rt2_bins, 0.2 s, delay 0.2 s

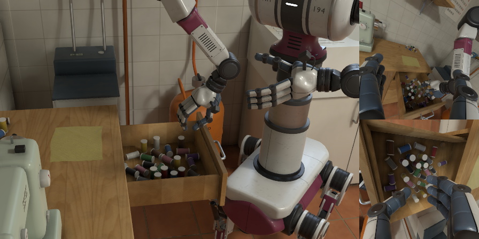R 366 -207 211, 32 -34 -89, 71 -53 46, 29, tips 0 -24 145, 23 22 146, 0 23 147, -23 23 146. L 472 51 496, 31 -94 -13, -86 -34 38, 126, tips 0 76 145, 23 -74 147, 0 -74 147, -23 -74 147. Camera 1453 472 984, -72 -48 -51, -57 82 3

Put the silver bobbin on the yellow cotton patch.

0 141 120 132 136 122 138 195 128 128 128 128 128 128 128 128 128 128 128 128 128 128 128 128 128 128 0 128 128 128 128 128 128 128 128 128 128 128 128
